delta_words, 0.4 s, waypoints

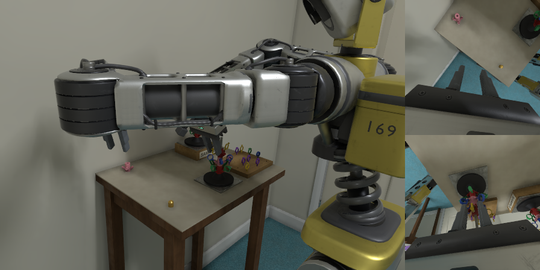R 53 329 850, 28 91 32, -74 0 67, 24. L -215 280 726, 10 94 33, 95 0 -30, 36. Base. Camera 454, 2 31 95, 100 -5 0

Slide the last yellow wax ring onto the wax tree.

R left 2 up 23 near 7 tipaway 0 L right 0 B500500500
